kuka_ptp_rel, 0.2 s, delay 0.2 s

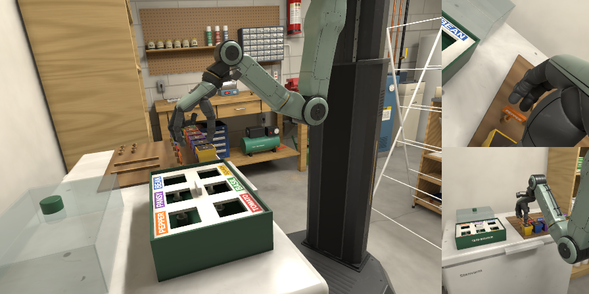R joints 25 2 130 -1 -95 1, 498 -182 107, 0 -1 -100, 89 -45 1, 64, tips 19 15 149, 31 98 150, 8 98 150, -14 48 80. Torso joints 678. Base. Camera 915 393 297, -63 -71 -30, -73 68 -8

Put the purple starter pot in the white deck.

PTP_REL {A1 8.71, A2 0.02, A3 -0.58, A4 5.23, A5 -0.25, A6 -6.57}
GRIP(64.4)
